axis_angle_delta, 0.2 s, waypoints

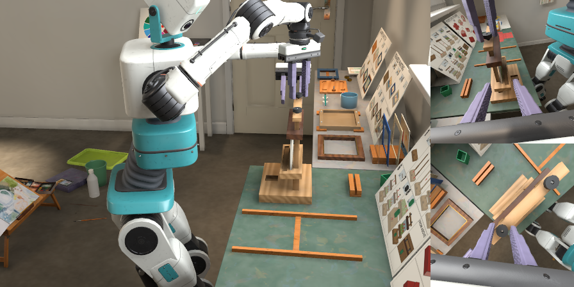R 481 51 303, 0 0 -100, -94 -33 0, 35. L 496 196 237, -24 -83 -50, -96 27 0, 50. Base. Camera 62 -1485 796, 8 92 -38, 99 -11 -4

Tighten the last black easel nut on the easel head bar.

right rotation: 0.00 0.00 1.00 27.0
left position: 0.0 0.0 0.0; rotation: -0.02 -0.47 0.88 0.1
base: 0.0 0.0 0.0
